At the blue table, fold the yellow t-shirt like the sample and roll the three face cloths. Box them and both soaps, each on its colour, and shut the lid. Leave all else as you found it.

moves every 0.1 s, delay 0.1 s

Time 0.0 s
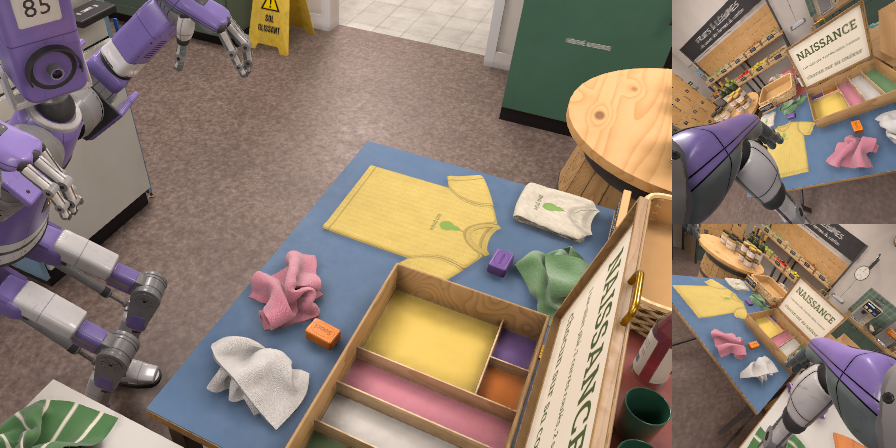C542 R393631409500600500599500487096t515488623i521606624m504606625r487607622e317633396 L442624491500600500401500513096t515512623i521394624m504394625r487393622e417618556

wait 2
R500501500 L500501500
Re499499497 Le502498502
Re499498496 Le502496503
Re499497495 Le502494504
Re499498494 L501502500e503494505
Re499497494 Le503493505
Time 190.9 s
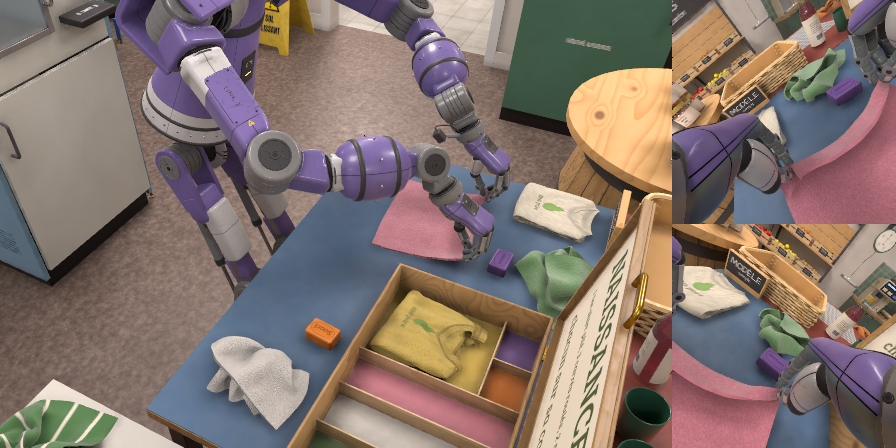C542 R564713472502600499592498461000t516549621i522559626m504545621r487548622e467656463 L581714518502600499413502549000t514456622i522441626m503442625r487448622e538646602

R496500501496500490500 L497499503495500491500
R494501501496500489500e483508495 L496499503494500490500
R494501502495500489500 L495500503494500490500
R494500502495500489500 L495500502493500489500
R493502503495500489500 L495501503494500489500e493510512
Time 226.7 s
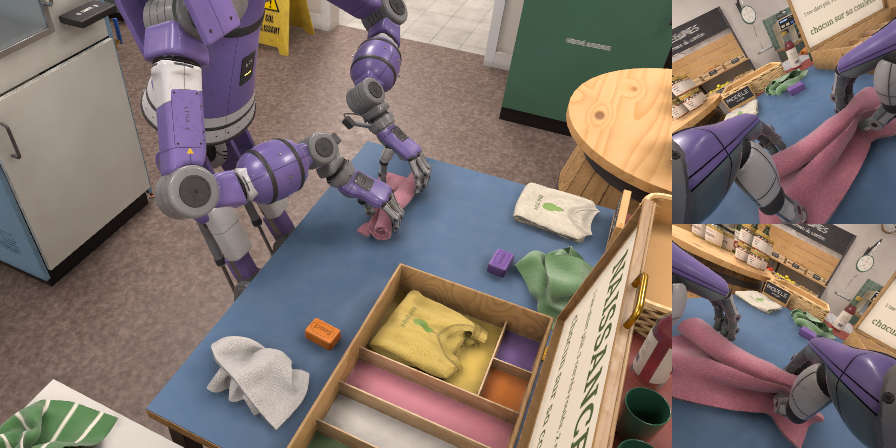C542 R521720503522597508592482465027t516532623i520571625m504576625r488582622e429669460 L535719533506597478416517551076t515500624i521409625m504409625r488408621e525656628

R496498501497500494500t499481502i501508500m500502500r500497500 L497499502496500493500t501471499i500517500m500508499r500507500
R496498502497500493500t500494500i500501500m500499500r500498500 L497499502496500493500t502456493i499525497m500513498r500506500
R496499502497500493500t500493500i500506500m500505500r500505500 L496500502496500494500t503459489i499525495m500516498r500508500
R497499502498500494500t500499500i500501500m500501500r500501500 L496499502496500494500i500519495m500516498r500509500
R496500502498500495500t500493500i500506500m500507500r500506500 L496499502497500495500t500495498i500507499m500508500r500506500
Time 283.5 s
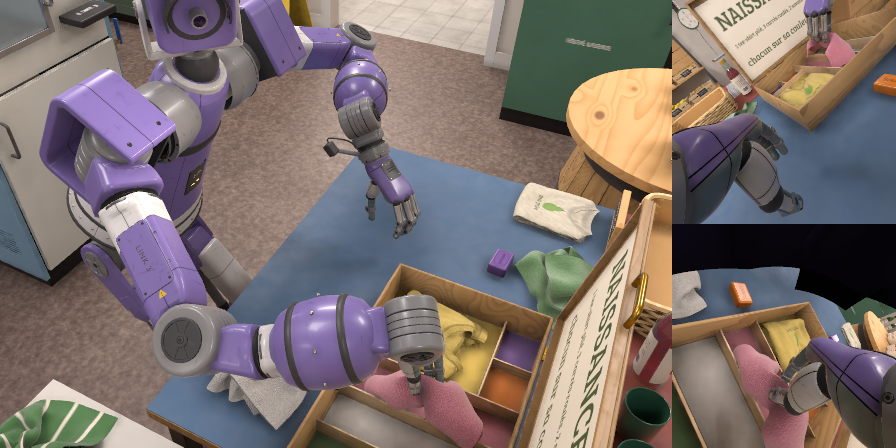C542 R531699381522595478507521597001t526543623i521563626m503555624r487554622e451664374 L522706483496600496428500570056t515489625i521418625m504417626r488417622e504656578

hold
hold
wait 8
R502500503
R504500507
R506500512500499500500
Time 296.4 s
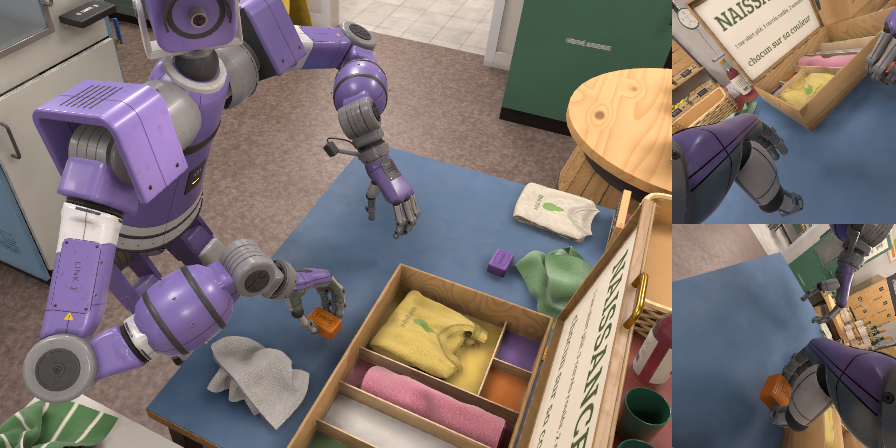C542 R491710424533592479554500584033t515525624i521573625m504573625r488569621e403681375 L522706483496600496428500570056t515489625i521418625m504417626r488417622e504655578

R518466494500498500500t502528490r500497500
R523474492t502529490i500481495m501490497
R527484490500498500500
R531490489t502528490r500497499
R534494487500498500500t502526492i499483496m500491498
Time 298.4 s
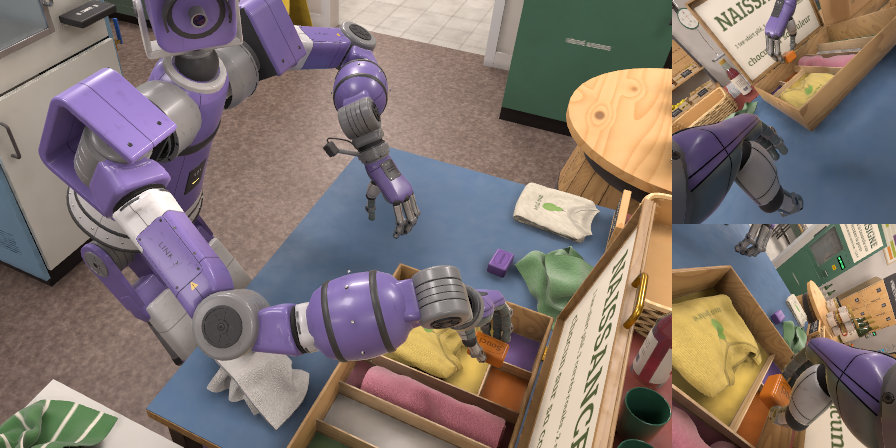C542 R560698398534592483545500589033t515525624i521572626m504573625r487568622e466665388 L522706483496600496428500570056t515489625i521418625m504417626r488417622e504655578

R516521492t500516496i500489498
R511519495t500515496i500490498m500495498
R506512497
Ri500491498
Rt501517495i500490497m500494498
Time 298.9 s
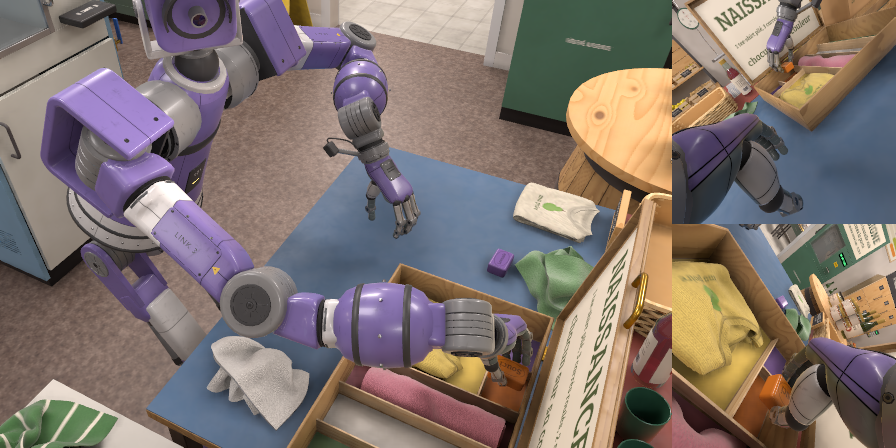C542 R567707395534592483545500589033t515524624i521572626m504573625r487568622e471664392 L522706483496600496428500570056t515489625i521418625m504417626r488417622e504655578

Rt501519495i499488497
Rt501521494i499487497m500493498r501498500
Rt502526492i499485497m500492498
Rt502527491i500484496m500491497r501497499
R500499499
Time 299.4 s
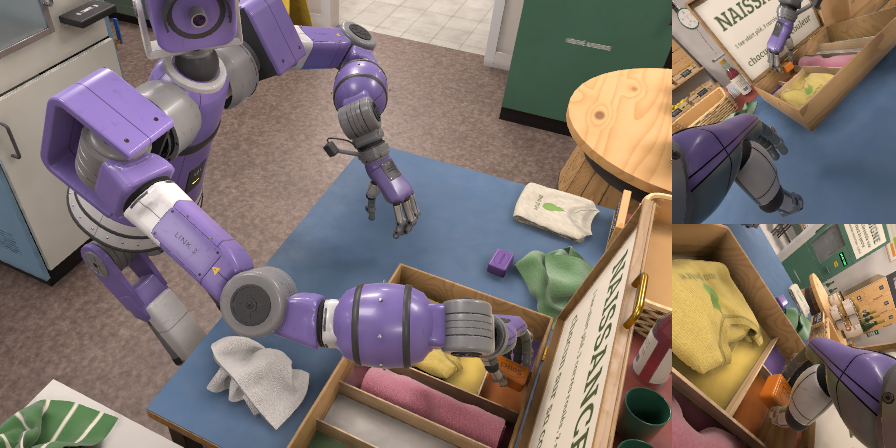C542 R567707395535592482545500589033t515525624i521572625m504573625r488568622e471664392 L522706483496600496428500570056t515489625i521418625m504417626r488417622e504655578

Rt502525492r500497499
Rt501523493i499485497r500498499
Rt501522494i499486497m501492498
Rt501520494i499487497m501493498r500499500
R500501500t500518495i500488497
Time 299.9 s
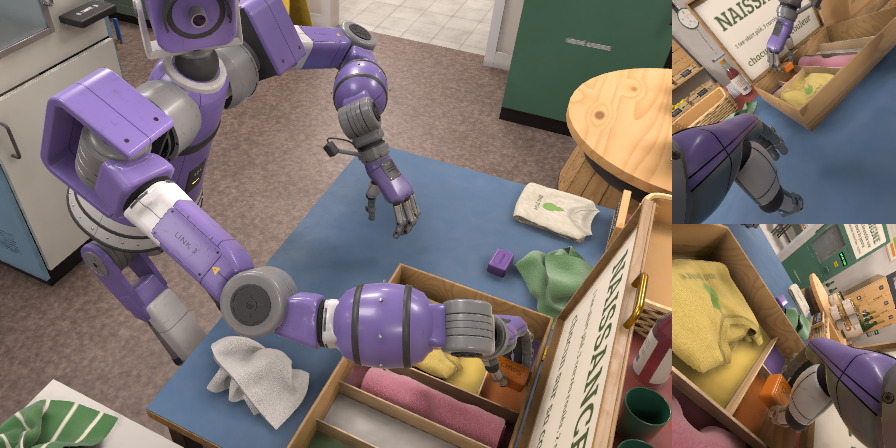C542 R567707395535592482545500589033t516525624i521572625m504573625r487568622e471664392 L522706483496600496428500570056t515489625i521418625m504417626r488417622e504655578

R500504500500498500500t500517496i500489498m500494498r500499500
R500507499500497500500
R501509499500495500500
R501511500500496500500
R500512500500497500500t500516496i500490498
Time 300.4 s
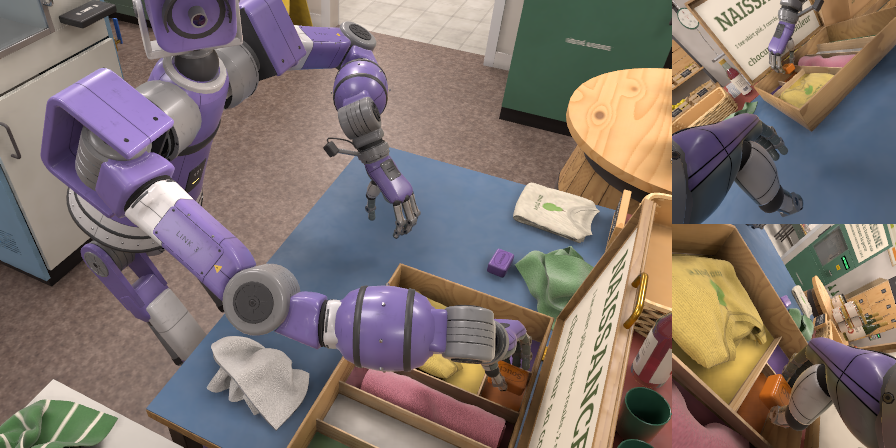C542 R567709394535592484541500591033t515524624i521572625m504573625r487568622e472663394 L522706483496600496428500570056t515489625i521418625m504417626r488417622e504655578

R499513500t500515496
R500512500i500491498
R500511500m500495498
R500508500t501517496i499490498m500494498
R500505500t501519495i499489498
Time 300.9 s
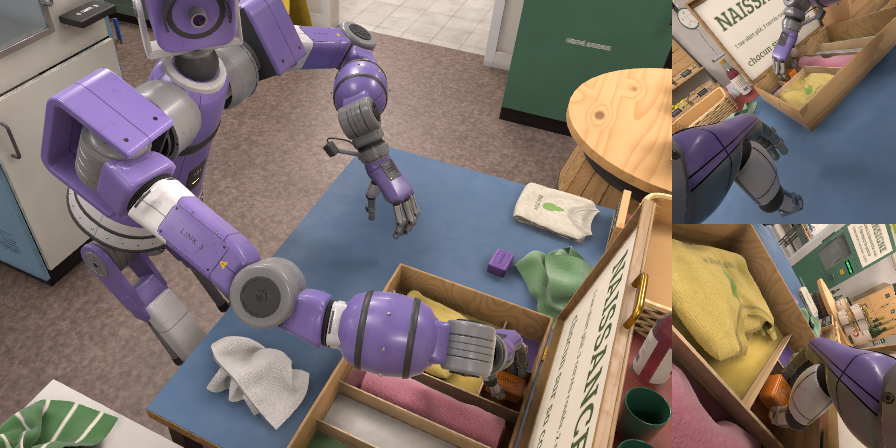C542 R567715394536592485539500592033t515524624i521572625m504573625r487568622e474663396 L522706483496600496428500570056t515489625i521418625m504417626r488417622e504655578

R500502500t501520494m500493498
Ri500488497
hold
Rt501518495
Rt500509498i500494499m500497499
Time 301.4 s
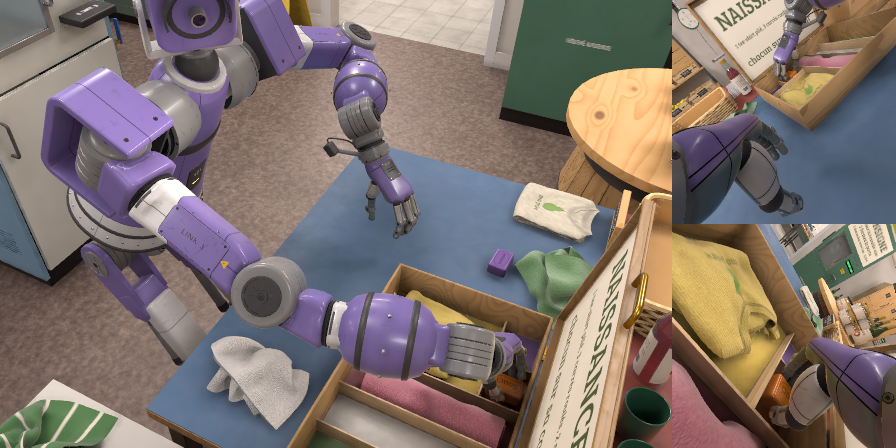C542 R567717394536592485539500592033t515525624i521572625m504573625r487568622e474663397 L522706483496600496428500570056t515489625i521418625m504417626r488417622e504655578

Rt500501500i500500501m500500501r499500500
Rt500499500i500501500m500501500r500501500
Rt500499500i500502500m500502500r500503500
Rt500498499i500502499m500502499
Rt500499500r500502500
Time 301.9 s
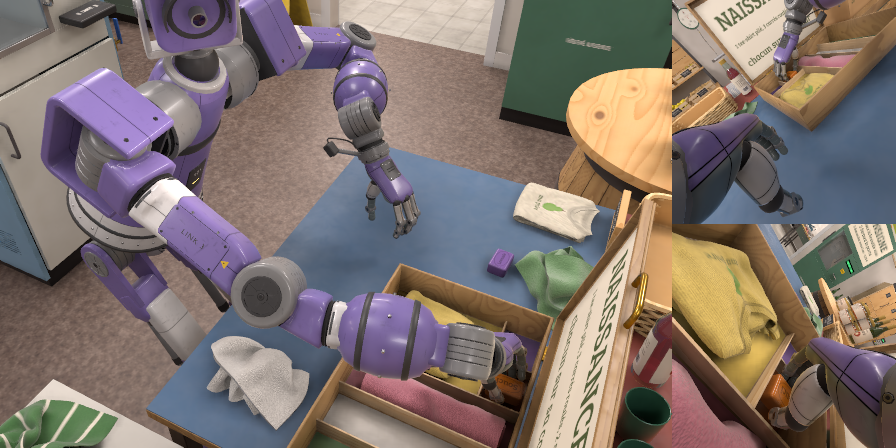C542 R567717394536592485539500592038t515522624i521575626m504575626r487570622e474663396 L522706483496600496428500570056t515489625i521418625m504417626r488417622e504655578

R500498500t500498500i500502500m500501500r500502500
R500495500t500497500i500500501m500499500r500505500
R499490501t500497500i500501500m500501500r500505500
R499486501t500497500i500499500
R496481501500501500500i500501499r500502500
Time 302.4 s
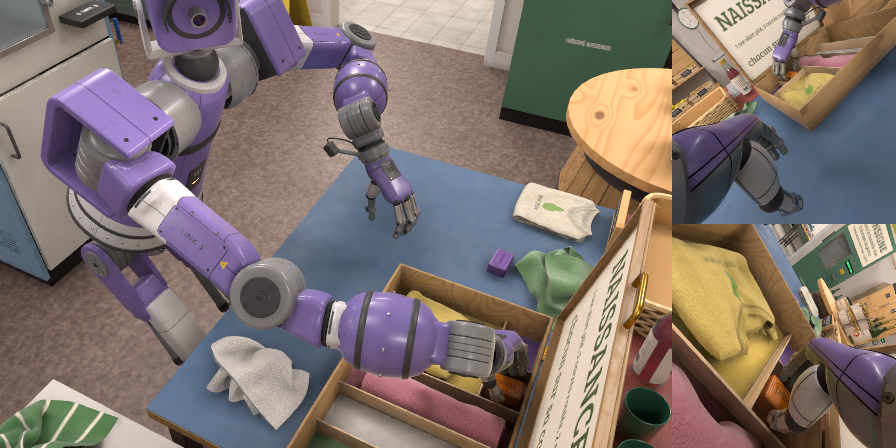C542 R567715395536592485539500592042t515519624i521576626m504575625r487575622e473663396 L522706483496600496428500570056t515489625i521418625m504417626r488417622e504655578

R493475501500503501500t500498500i500501500
R488471501501504502500t500498500m500501500r500502500
R484470502502504502500i500501500
R479474501502505503500
R474479498503507505500
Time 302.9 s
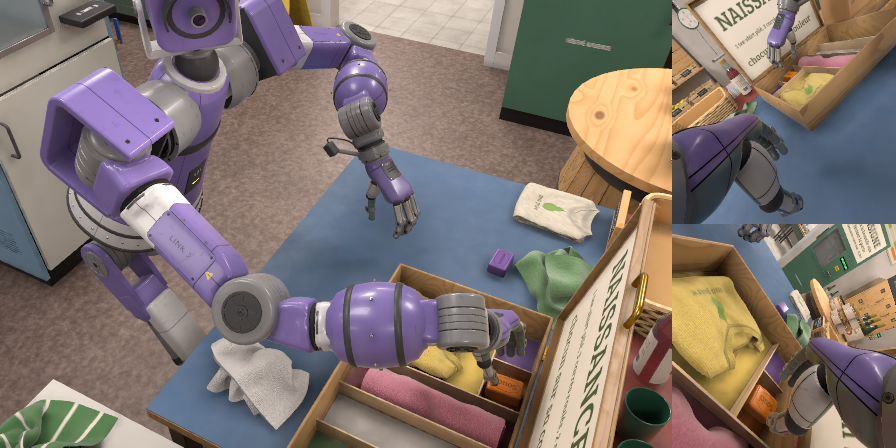C542 R561701395533593484544500590046t515516624i521577625m504577625r487578622e465666387 L522706483496600496428500570056t515489625i521418625m504417626r488417622e504655578

R468483495504509506500
R461486493505509506500
R456487490505509506500
R453489488505509507500e463502477
R453492487504509507500
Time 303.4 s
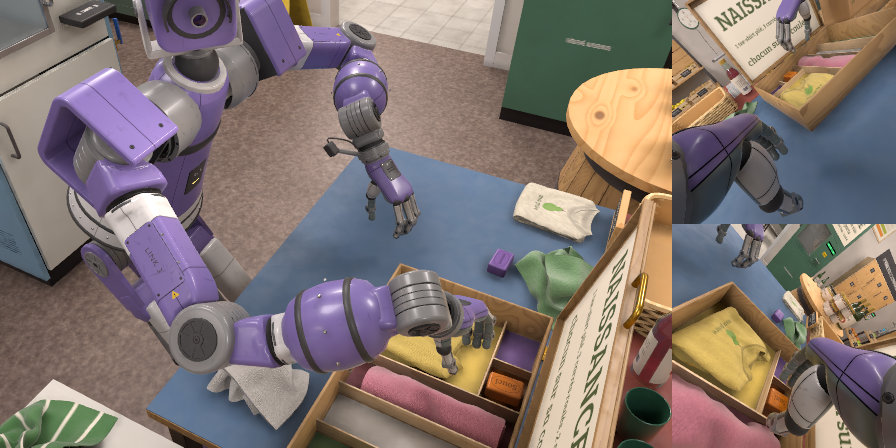C542 R544693392522596485556499583047t515516624i521578625m504578625r487579622e453669379 L522706483496600496428500570056t515489625i521418625m504417626r488417622e504655578

R454496487505509506500
R456498488505509506500
R458499488506509506500
R457500487506510506500
R457501486506510506500
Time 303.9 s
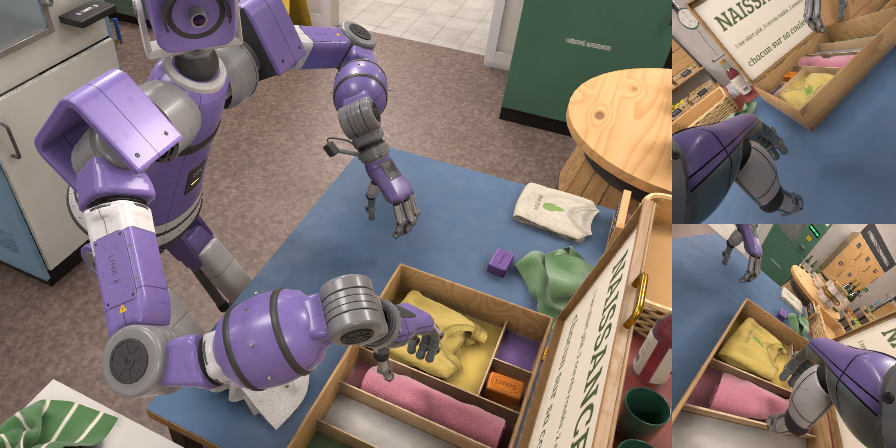C542 R521690386510599490569500572047t515516624i521578625m504578625r487579622e433669370 L522706483496600496428500570056t515489625i521418625m504417626r488417622e504655578

R458500486506510506500
R458500486506510505500
R467500489504508504500
R483500494
hold
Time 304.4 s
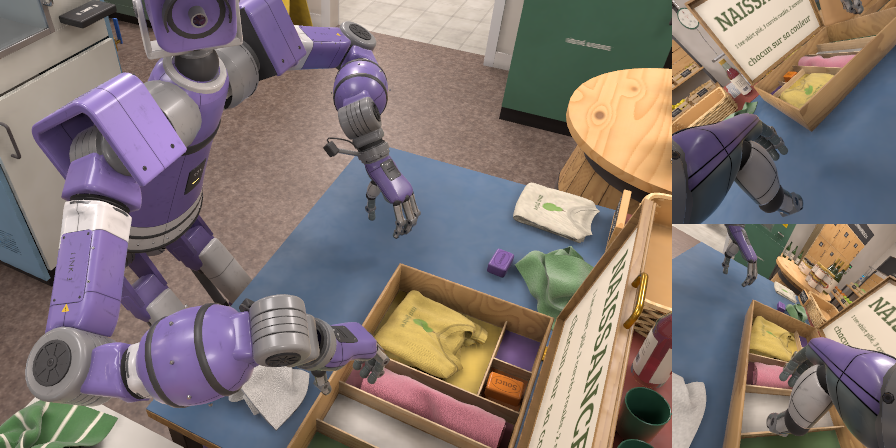C542 R498690379500600499581500558047t515516624i521578625m504578625r487579622e411666365 L522706483496600496428500570056t515489625i521418625m504417626r488417622e504655578

hold
hold
R489501500501499500500t500503500i500499500m500499500r500498500
R478502501502498500500t500510499i500495499m500497499r500496500
R468505502503498499500t500501500i500499500m500499500
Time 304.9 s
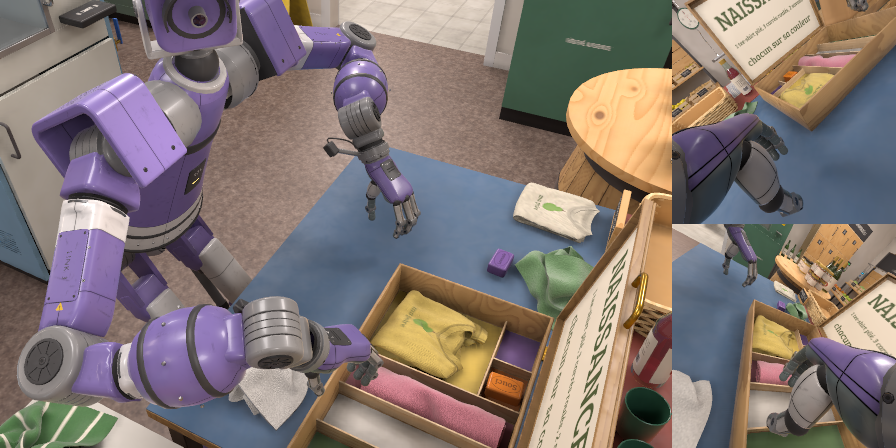C542 R497691379500600500581500559046t515517624i521578625m504577625r487578622e410665365 L522706483496600496428500570056t515489625i521418625m504417626r488417622e504655578

R464508504504497499500t501512498i500493499m500496499r500496500
R467511505504497499500t500499501i500499501m500499501
R473513506504497499500t500502500i500499500m500499500r500497500
R478519506504498499500t501513497i500492499m500495499
R481525506503499499500t500500501i500497500m500496500
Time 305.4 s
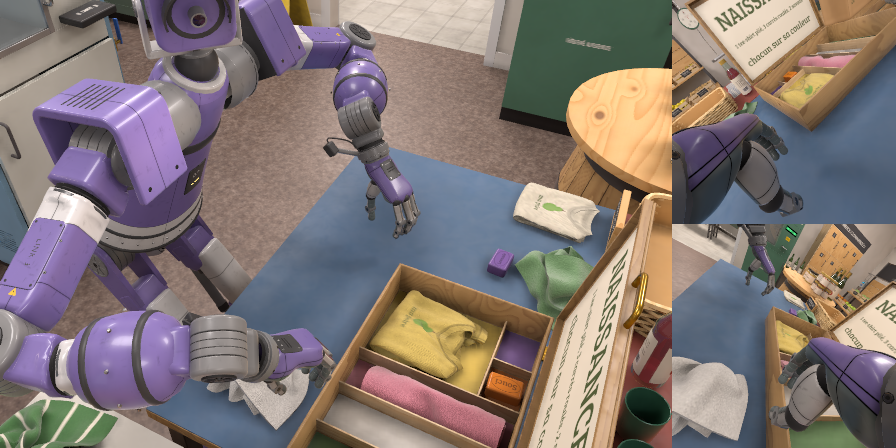C542 R481695381502600506578495562035t515524624i521573625m504574625r487572622e391659365 L522706483496600496428500570056t515489625i521418625m504417626r488417622e504655578

R484530505503499499500t500505500i500497500m500498500
R488532504503499500500t499493502i500502501m500499501r500499500
R493531503502499500500
R496525501501499500500
R498514500
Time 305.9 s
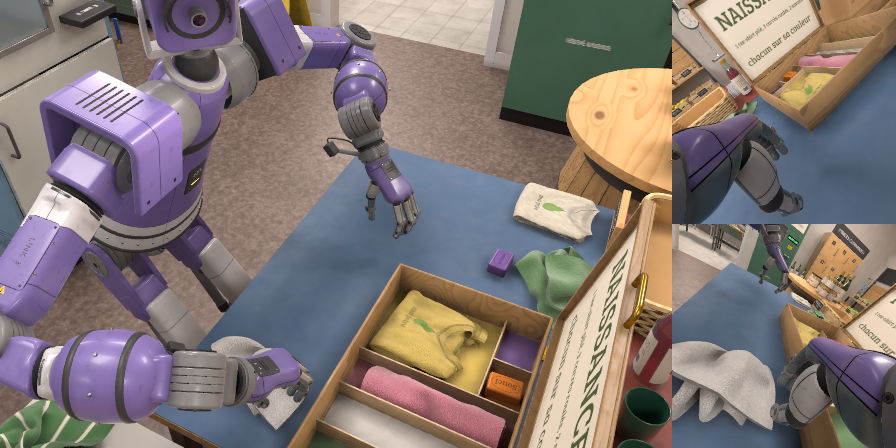C542 R473710383503599511577491563029t515526624i521569625m504570625r487571622e383663370 L522706483496600496428500570056t515489625i521418625m504417626r488417622e504655578

hold
hold
hold
R501507500
R501515500
R500519501
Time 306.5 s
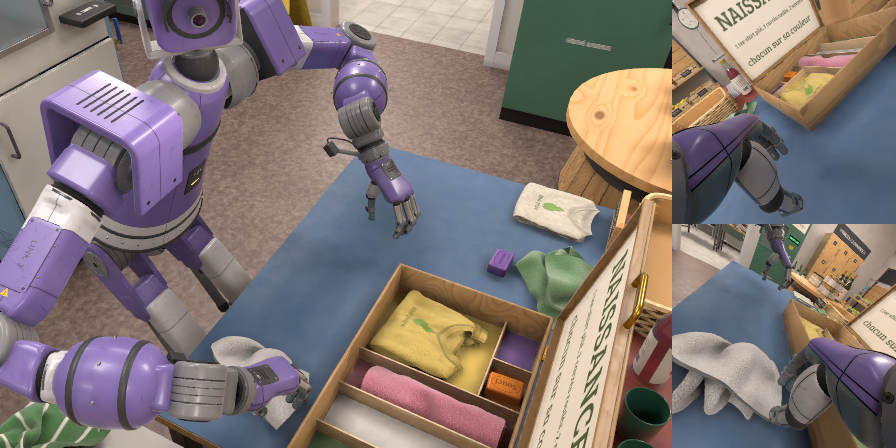C542 R473714383503599511576490564030t515525625i521569625m504570625r487571622e383665371 L522706483496600496428500570056t515489625i521418625m504417626r488417622e504655578

R500516500
R500512500
R500507499
R500504500
hold
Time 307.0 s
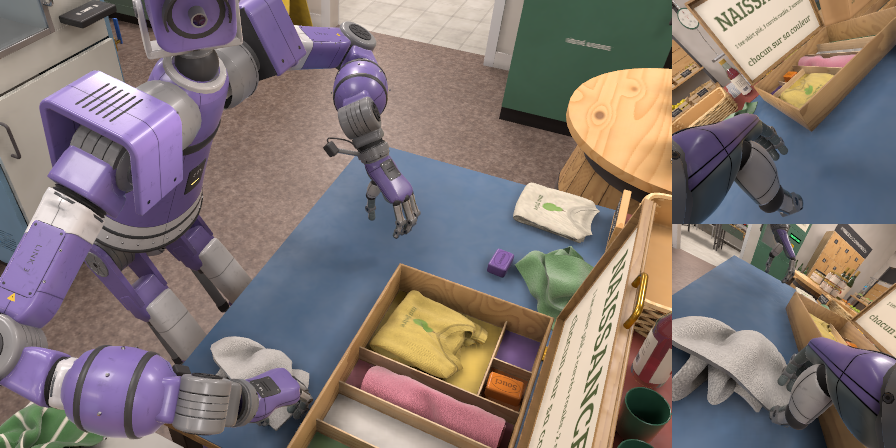C542 R473721383503599511576490564030t515525625i521569625m504570625r487571622e384669373 L522706483496600496428500570056t515489625i521418625m504417626r488417622e504655578

Rt500501500r500497500
Rt500506499i500497500m500498500r500493500
Rt500511498i500494499m500497499
Rt501514497i500492498m500496499
Rt500508498r500498500
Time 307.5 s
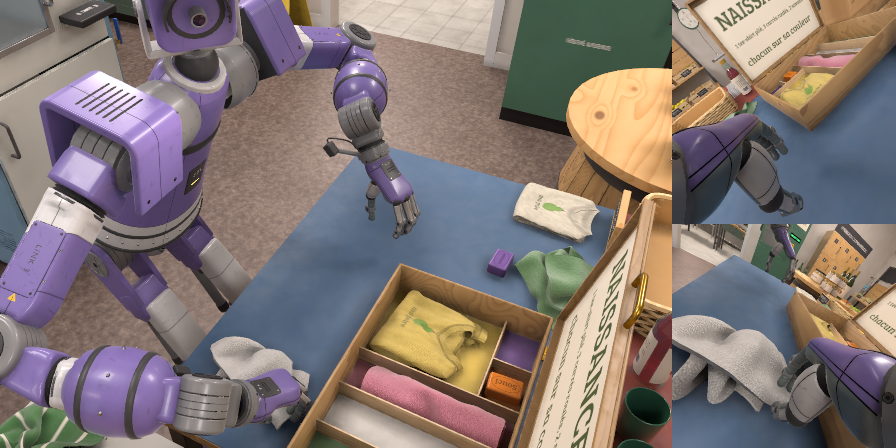C542 R473722383503599511576491564019t516533623i521566625m504567625r487564622e384669373 L522706483496600496428500570056t515489625i521418625m504417626r488417622e504655578

Rt500501500i500498500r500498500
Rt500497501r500498500
Rt500496501r500498500
Rt500501500i500498500m500498500
Rt500505499i500497499m500497500
Rt501513496i499492498m500495499r500499500
Rt502519492i499488496m500493498r500498500
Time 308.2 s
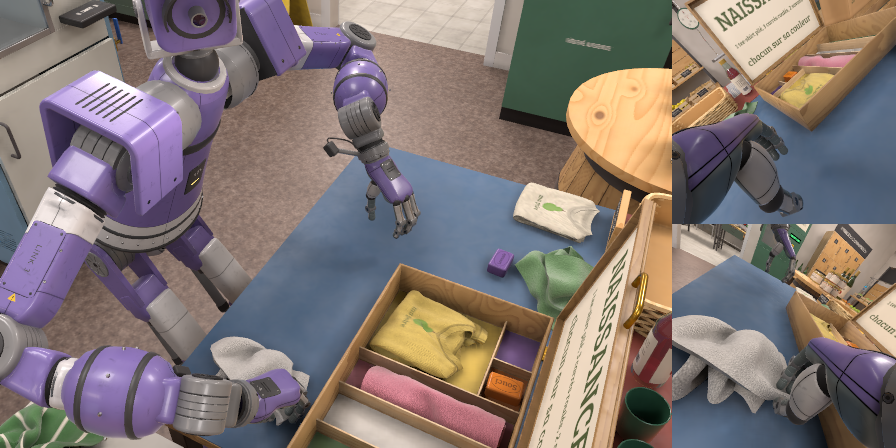C542 R473722383503599511576490564011t516537622i521562624m504564624r487561622e384669373 L522706483496600496428500570056t515489625i521418625m504417626r488417622e504655578

Rt503523489i499485495m501492498
Rt503520490i500486495r500498500
Rt504527485i500482492m500492497r500498500
Rt503525487i499483493r500498500
Rt504529483i498480491m500491496r500498500
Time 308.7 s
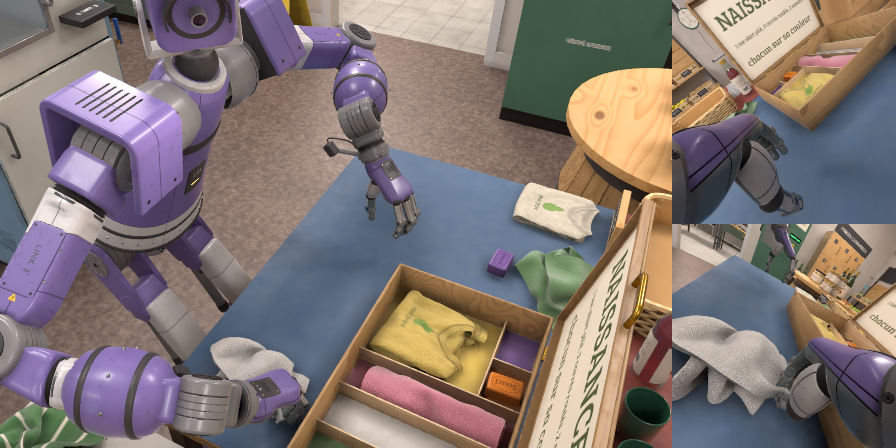C542 R473722383503599511576490564000t517543621i522559624m504558623r487558622e384669373 L522706483496600496428500570056t515489625i521418625m504417626r488417622e504655578

Rt504529484r500498500
R500501500t505531482i501478491m501491497
Rt506531481i503477490m501491496
Rt504532480i499475489m501490496r500498500
Rt502532480i492478490m501490496
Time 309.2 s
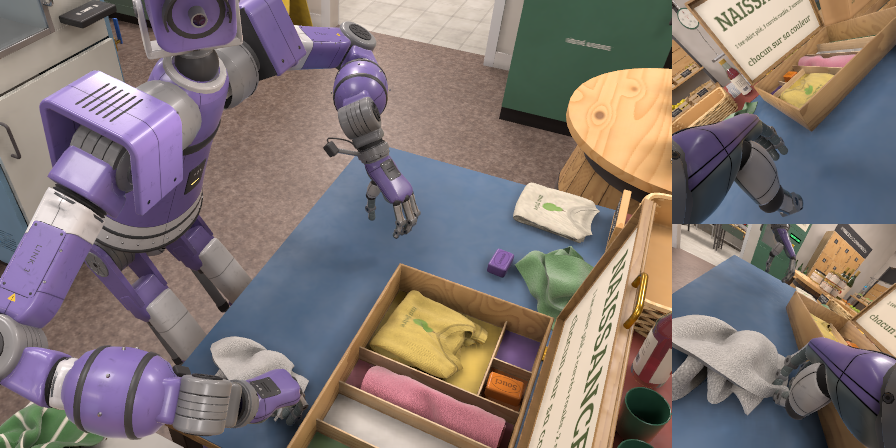C542 R473722383503599511576490564000t519544621i527558624m504556623r487555622e384669373 L522706483496600496428500570056t515489625i521418625m504417626r488417622e504655578

hold
Rt504532480i497476489
Rt504533480r500499500
Rt504533480
Ri498475489m501490496
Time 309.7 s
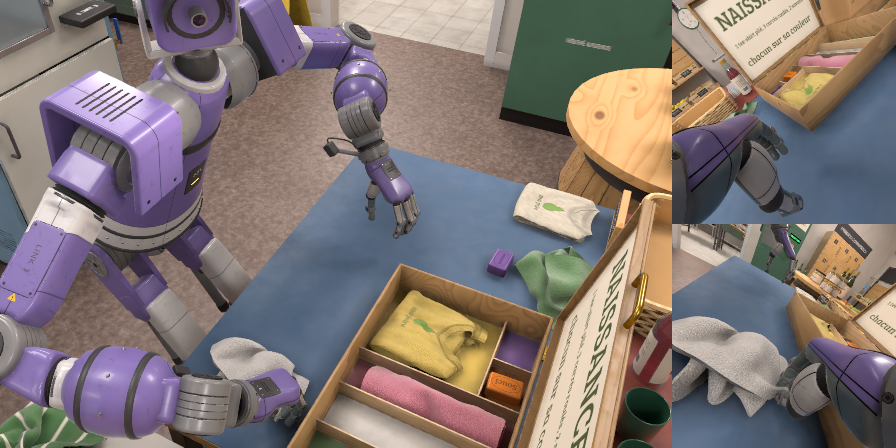C542 R473722383503599511576490564000t516545621i521559625m503555623r487553622e384669373 L522706483496600496428500570056t515489625i521418625m504417626r488417622e504655578

R500498500r500499500
R500492502t505533479i498474488
R499484504t504534479m501490495r500499500
R499476506500501500500i497474488
R500472508500503499500m502490495
R500470511499507497500t505535478r500499500
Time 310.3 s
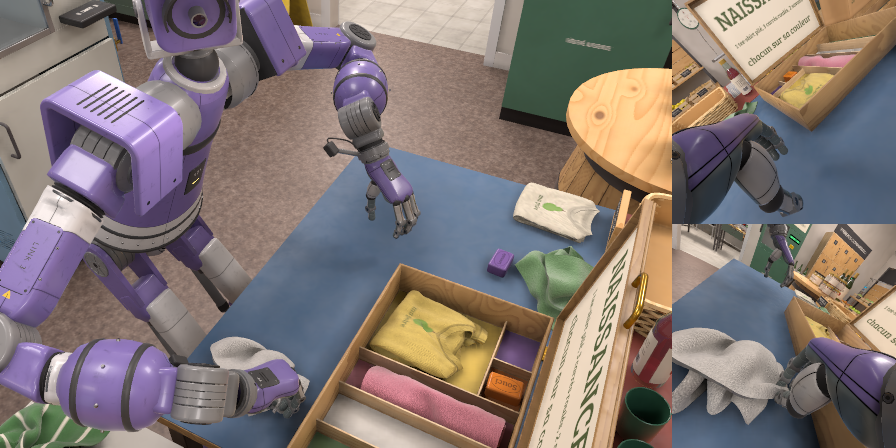C542 R473714385503599511577490563000t516544622i521558626m503555624r487552622e382664372 L522706483496600496428500570056t515489625i521418625m504417626r488417622e504655578

R500471513498510496500i498473487m502489495
R500473515498511496500
R501476514499509497500
R502481512499507498500
R501488508499505499500
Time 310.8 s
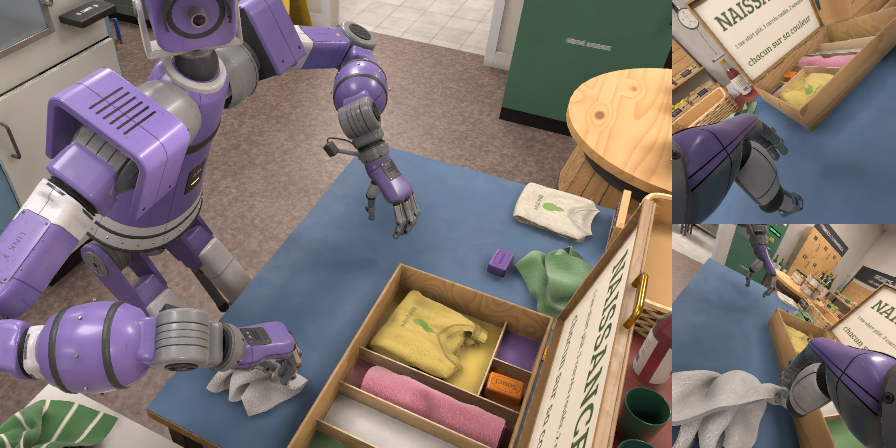C542 R473700392511599507586487550000t517544622i522558626m504555624r487551622e375661373 L522706483496600496428500570056t515489625i521418625m504417626r488417622e504655578

R500495504
hold
hold
hold
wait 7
R504497501501503499500
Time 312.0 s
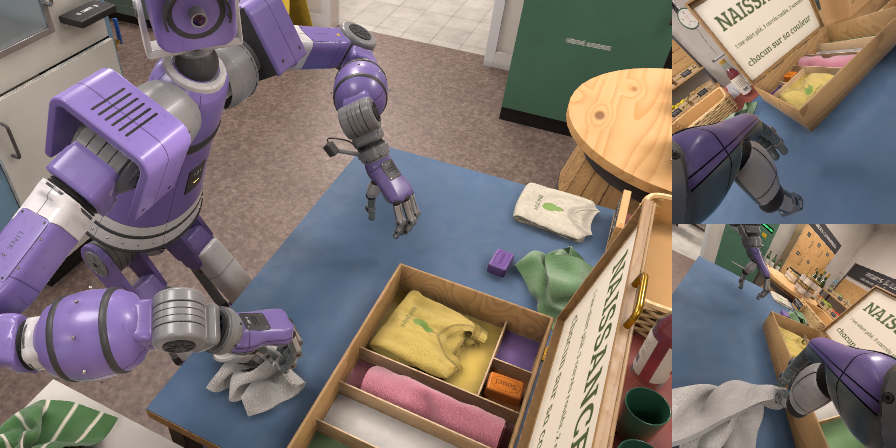C542 R473698393511599506587487547000t517544622i522558626m504555624r487551622e375661374 L522706483496600496428500570056t515489625i521418625m504417626r488417622e504655578

R509494503502506498500
R514491504503509498500
R517488504504511498500
R519486505505513498500
R519486505505514497500
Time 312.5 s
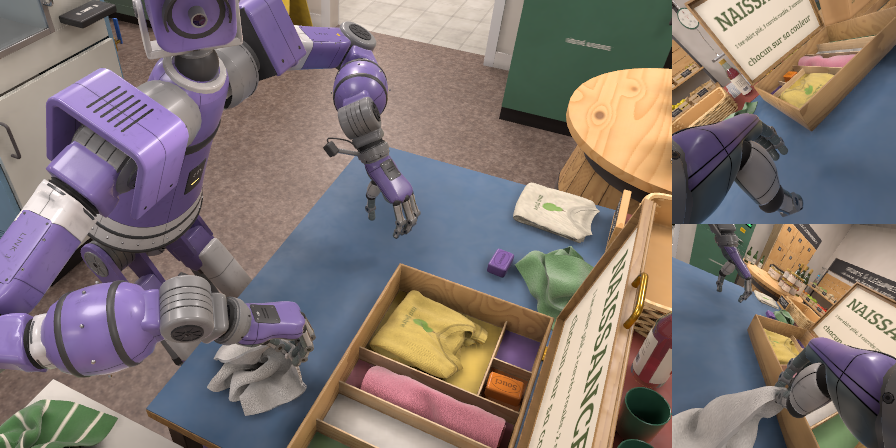C542 R481693395516598510593482532000t516544622i522558626m504555624r487551622e379661371 L522706483496600496428500570056t515489625i521418625m504417626r488417622e504655578

R519487505504514497500
R518487505504513497500
R515490504504510498500
R511492503503508498500
R506496502
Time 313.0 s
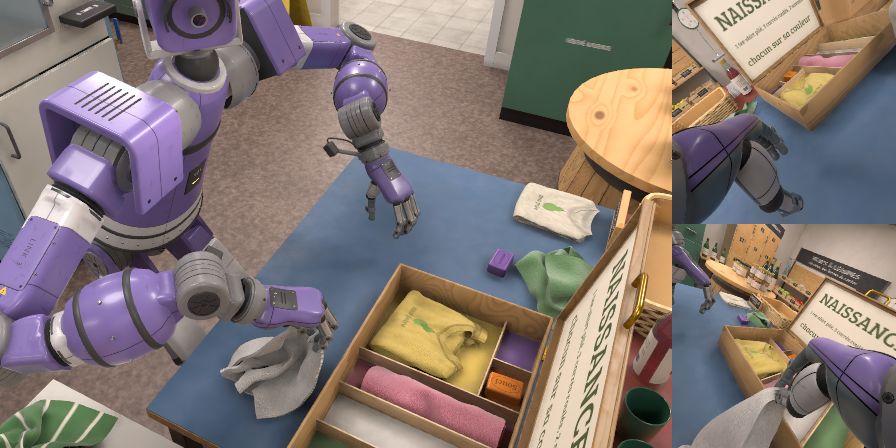C542 R489688398521597513597477512000t516544622i522558626m504556625r487551622e384663370 L522706483496600496428500570056t515489625i521418625m504417626r488417622e504655578

hold
R500500500
hold
hold
R500495500e500494499 L500495500e498501499
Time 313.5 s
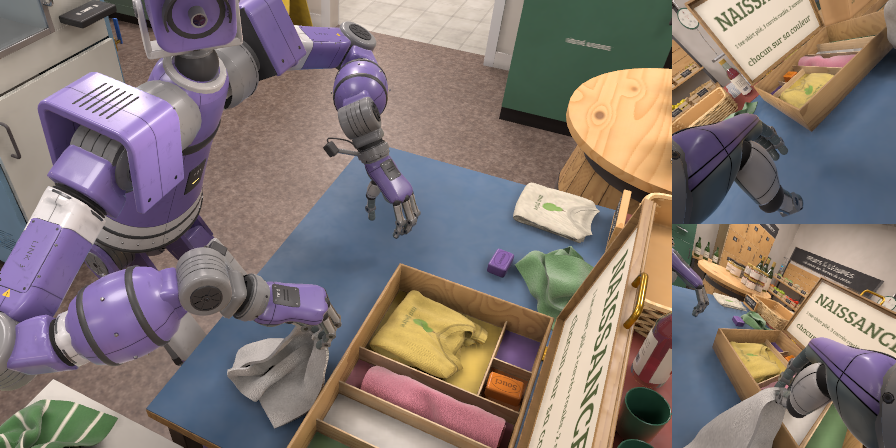C542 R490687398523597513597476510000t516544622i522558626m504556625r487551622e385664370 L522706483496600496428500570056t515489625i521418625m504417626r488417622e504655578

R501486499e499481497 L501486500e495498499
R501477499499500499500e498468496 L501477499500500499500e492492499
R500472500e497462496 L501472499500500499500e491488499
R500470500e498462496 L500470500e491486499
R500472500e499465497 L500473500e491487498
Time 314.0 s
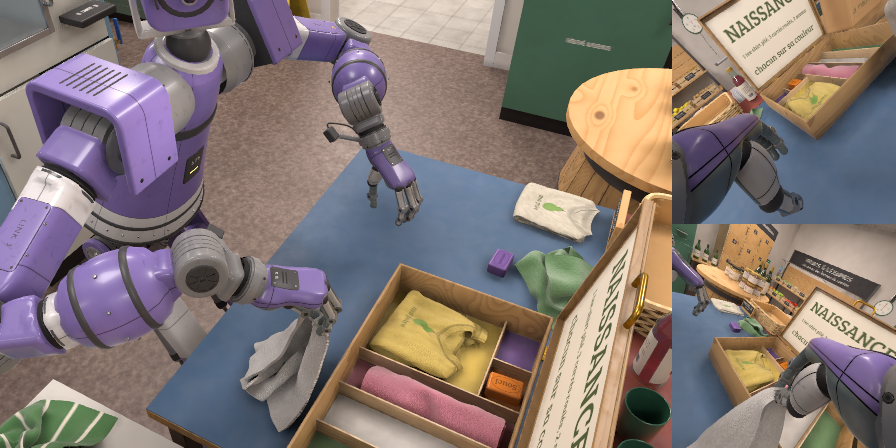C542 R490676398523596512596475510000t516544622i522558626m504556625r487551622e385653368 L523696482497600496428501570056t515489625i521418625m504417626r488417622e501652577

R500478500e498470500 L499479500e490488498
R499487500e497476503 L499487501e487490498
R499497500501500501500e498486502 L498497501501500501500e489498498
R499503500e500496501 L499503501e494504498
R500503500e501500499
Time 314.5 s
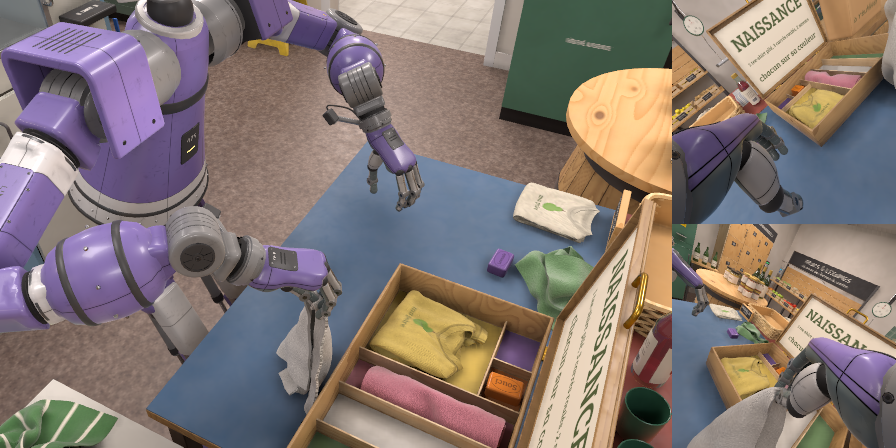C542 R490669398522597513597476510000t516544622i522558626m504556625r487551622e384639368 L522689483496600497428500570056t515489625i521418625m504417626r488417622e496647576

Re501499499
hold
hold
B500502500
B499505500
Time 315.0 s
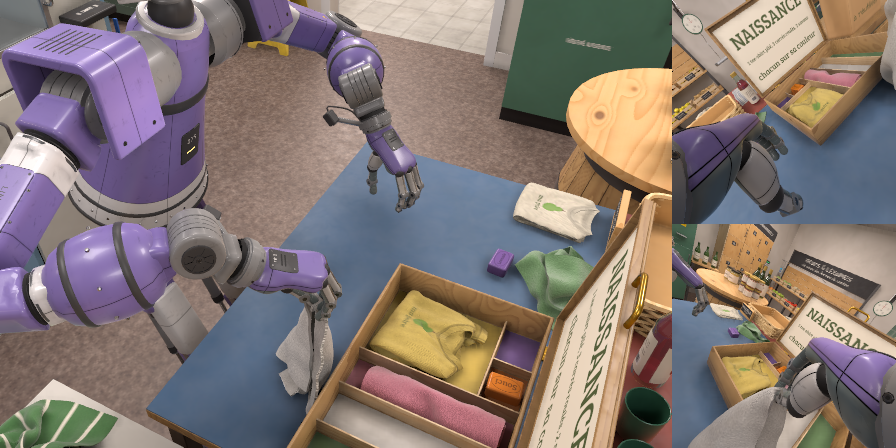C542 R490670398523597513597476510000t516544622i522558626m504556625r487551622e384639368 L522689483496600497428500570056t515489625i521418625m504417626r488417622e496648576

R500499501 B497509500
L500500501 B496513500
B495517500
B494521500
B493525500
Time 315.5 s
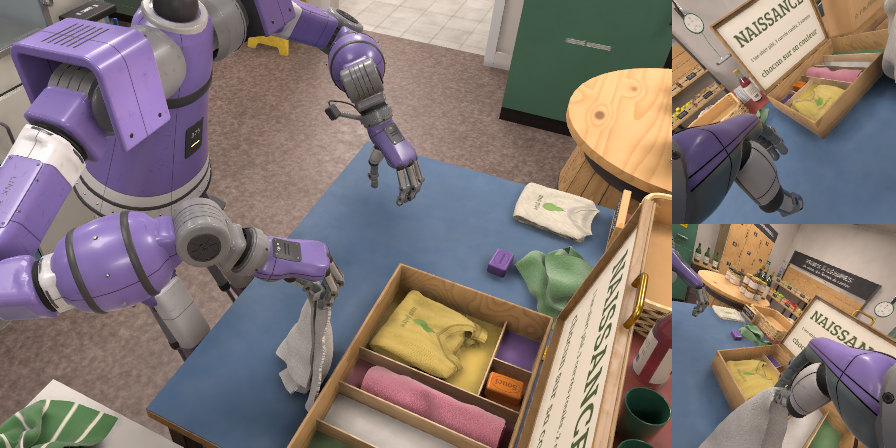C542 R491669405523597513597476510000t516544622i522558626m504556625r487551622e386639376 L523689490496600497428500570056t515489625i521418625m504417626r488417622e497648584

B492529500
B491532499
B490534499
B490536500
B489537500
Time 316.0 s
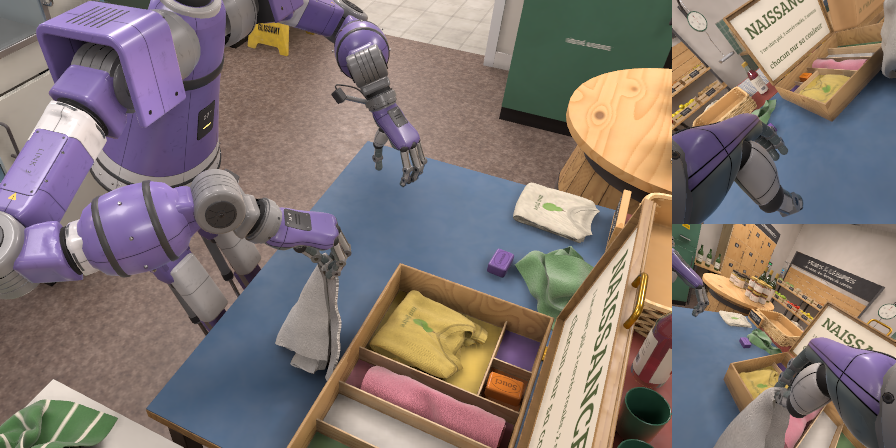C542 R494669422523597513597476510000t516544622i522558626m504556625r487551622e388639393 L526689507496600497428500570056t515489625i521418625m504417626r488417622e500648601

B489539500
B489540499
B488541500
B488540500
B488540500
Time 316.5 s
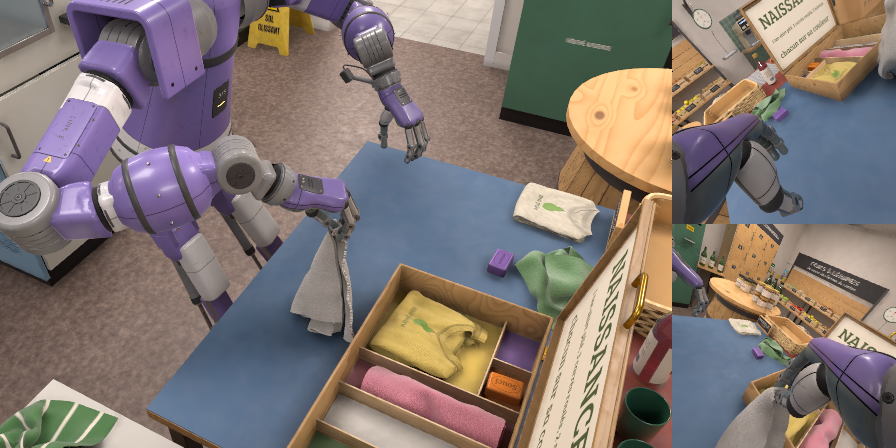C542 R497669441523597513597476510000t516544622i522558626m504556625r487551622e391639410 L530689526496600497428500570056t515489625i521418625m504417626r488417622e503648617

B489538499
B490537499
B491535500
B491532500
B491529500
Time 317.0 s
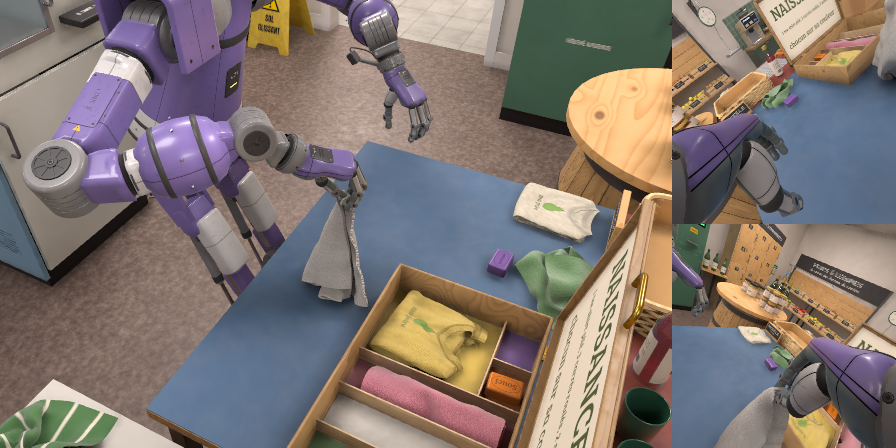C542 R501669463523597513597476510000t516544622i522558626m504556625r487551622e395639433 L534689547496600497428500570056t515489625i521418625m504417626r488417622e507648641

B492526500
B494522500
B495518500
B496515500
B497511500
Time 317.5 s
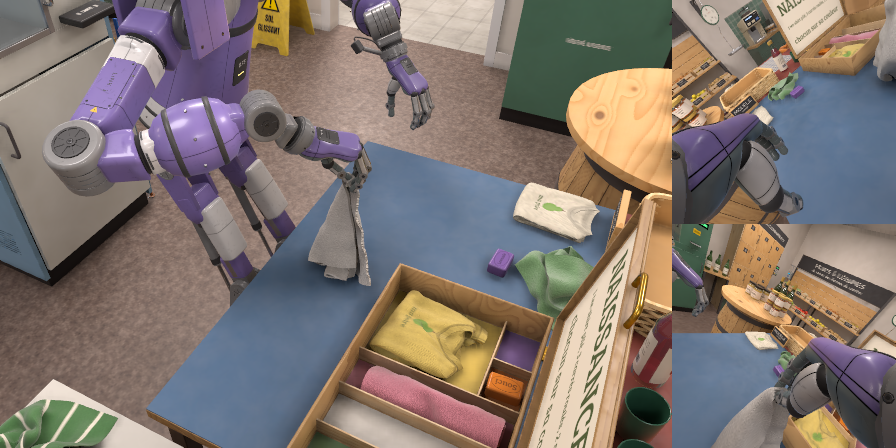C542 R503669474523597513597476510000t516544622i522558626m504556625r487551622e397639444 L536689559496600497428500570056t515489625i521418625m504417626r488417622e509648652

B498506500
hold
hold
hold
hold
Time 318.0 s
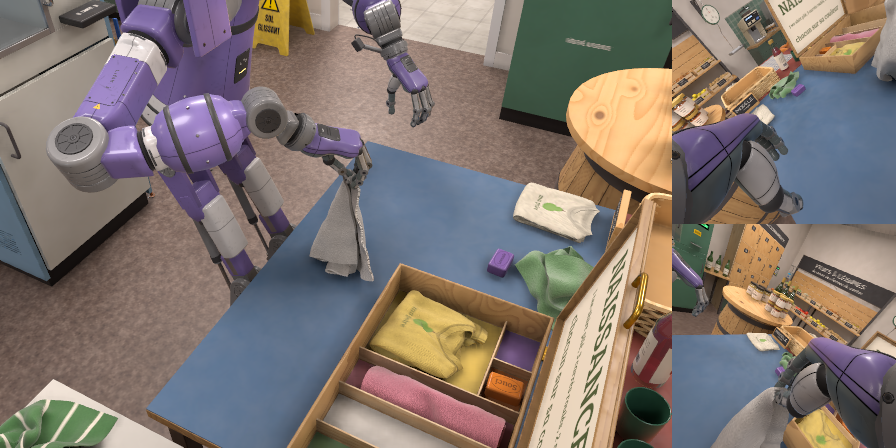C542 R503669475523597513597476510000t516544622i522558626m504556625r487551622e398639446 L536689560496600497428500570056t515489625i521418625m504417626r488417622e510648653

hold
hold
hold
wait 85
R506496502500502499500 L501500502498501500500
R513491503501504498500 L503501504497502500500t500499500i500501500m500501500
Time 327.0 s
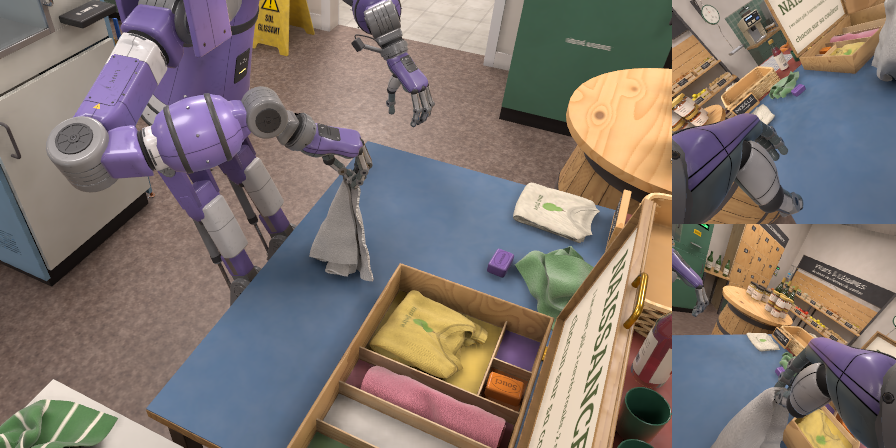C542 R503669475523597513597476509000t516544622i522558626m504556625r487551622e398640446 L536689560496600496429500570056t515489625i521418625m504417626r488417622e509648654

R520486506502506498500 L505502507495503499500
R525483508502508497500 L505502508494504499500r500501500
R528481511502510496500 L505502509493504499500t500499500
R528481513502510496500 L505502509492504500500t500498500i500501500m500501500r500502500
R526482515502510496500 L505503508492505500500t500495500i500503500m500502500
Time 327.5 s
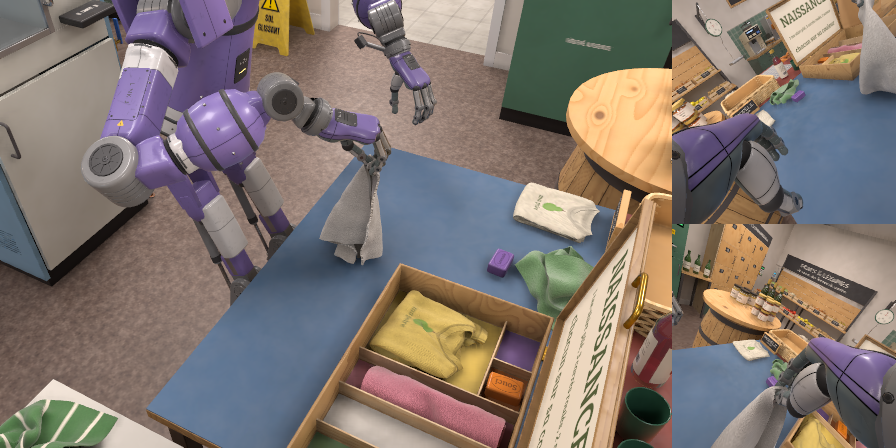C542 R514662479529595513596472498000t516544622i522558626m504556625r487551622e411650448 L538689563497599488432507573055t515488625i521419625m504418626r488418622e507641660

R523483517501509496500 L505503507492505499500t500498500i500501500
R520483520502510496500 L503503506492505500500
R518483522502511496500 L503502506493504502500i500501500r500501500
R517485523503512496500 L502503505493504503500i500501500
R517485525503512495500 L502503505493505504500r500502500
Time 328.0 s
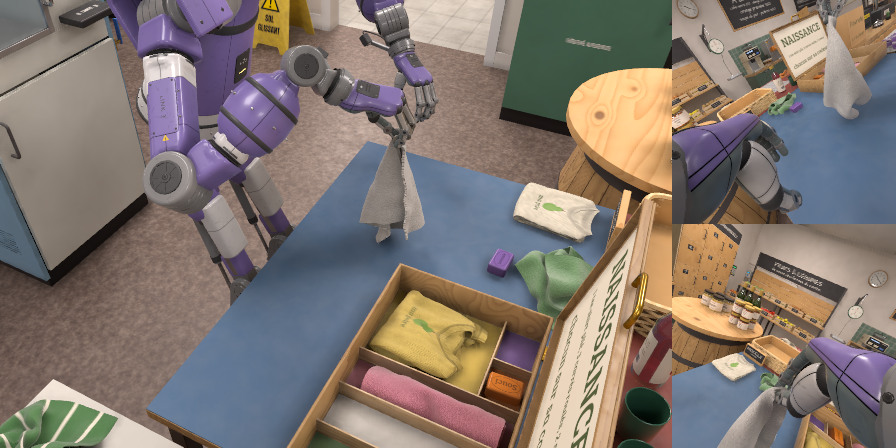C542 R525653488537592510592466479000t515545622i522558626m504556625r487551622e432659454 L540691566495597475439517577050t515486625i521420625m504420626r488419622e505630666

R517486527503512495500 L502504505494505505500t500499500m500501500
R517486527503512496500 L503503504494504504500t500499500
R516487528503512496500 L502504503494504504500t500495500i500503500m500502500
R516488528503511496500 L503503503494504504500t500499500i500501500r500501500
R513491524502509497500 L503502502495503504500
